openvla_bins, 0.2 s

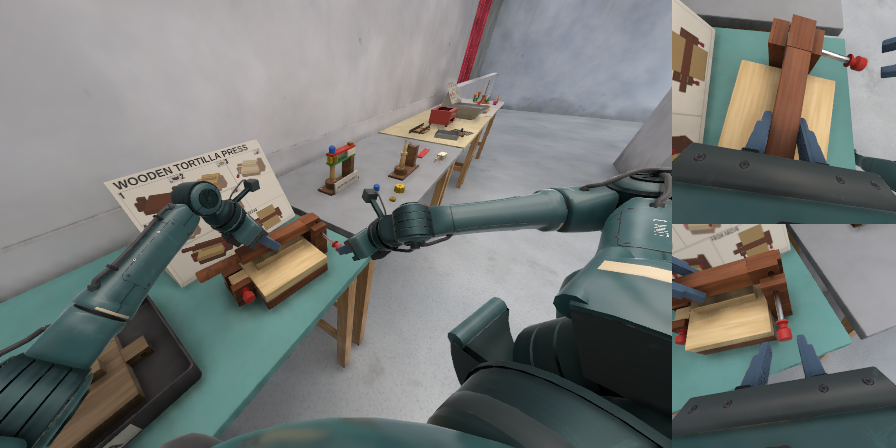R 32 55 561, -48 26 84, 73 -41 54, 36. L -167 44 572, 39 43 81, 68 46 -57, 34. Base. Head -31 37. Camera 493, 0 -80 -60

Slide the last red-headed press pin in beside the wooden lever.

128 128 128 128 128 128 84 128 130 130 126 130 128 53 128 128 128 128 128
